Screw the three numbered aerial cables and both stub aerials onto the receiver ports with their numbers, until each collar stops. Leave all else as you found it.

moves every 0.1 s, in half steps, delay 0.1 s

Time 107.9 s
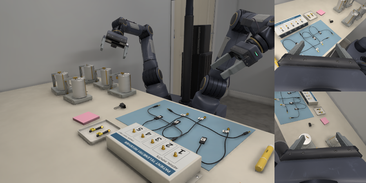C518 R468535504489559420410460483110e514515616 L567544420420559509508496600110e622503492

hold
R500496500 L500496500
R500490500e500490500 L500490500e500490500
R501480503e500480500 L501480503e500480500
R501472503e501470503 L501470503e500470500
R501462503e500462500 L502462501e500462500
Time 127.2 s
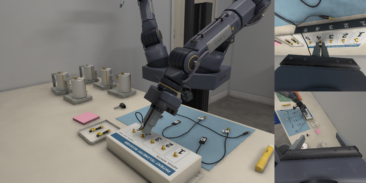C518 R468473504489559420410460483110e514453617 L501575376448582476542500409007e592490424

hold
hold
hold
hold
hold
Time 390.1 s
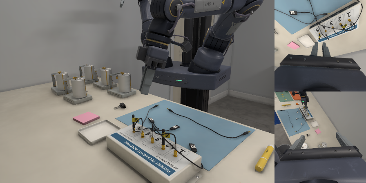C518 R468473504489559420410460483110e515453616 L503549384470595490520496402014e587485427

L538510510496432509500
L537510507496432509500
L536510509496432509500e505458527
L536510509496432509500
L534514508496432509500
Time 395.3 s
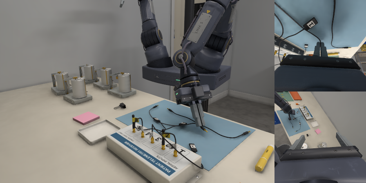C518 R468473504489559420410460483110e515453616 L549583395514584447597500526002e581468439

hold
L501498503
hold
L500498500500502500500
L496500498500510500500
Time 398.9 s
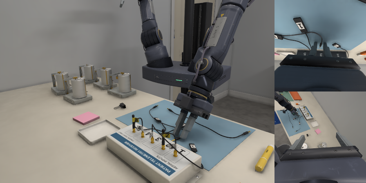C518 R468473504489559420410460483110e515453616 L529587388455584469556500417020e588473434

L501468503
L504454506499500502500
L504444511496496503500
L507434521495490506504
L508426533493484510500
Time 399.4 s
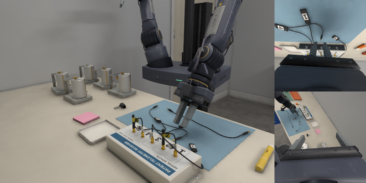C518 R468473504489559420410460483110e515453616 L530576389454583467558500419020e587465441

L514418540490480511500
L513414546488480510500e558452555
L514418545488480510500e546456560
L510422543489480513500e539460561
L509438536493484510500e531470551
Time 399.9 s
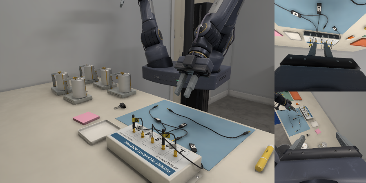C518 R468473504489559420410460483110e514453616 L533553401454573450573499432024e604450457

L506456523495490506500e520480537
L505476512496494503500
hold
L501498503
hold
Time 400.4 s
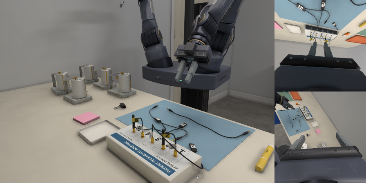C518 R468473504489559420410460483110e514453616 L534547404455571445577500436024e607448463

hold
hold
hold
hold
hold
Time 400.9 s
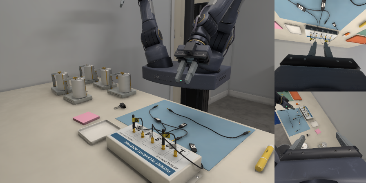C518 R468473504489559420410460483110e514453616 L534547405455571446577500436024e606448463

hold
hold
hold
hold
hold
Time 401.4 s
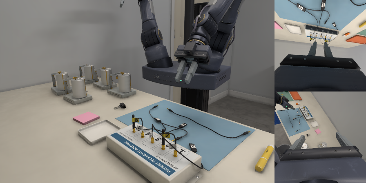C518 R468473504489559420410460483110e514453616 L534547405455571446577500436024e606448463

done
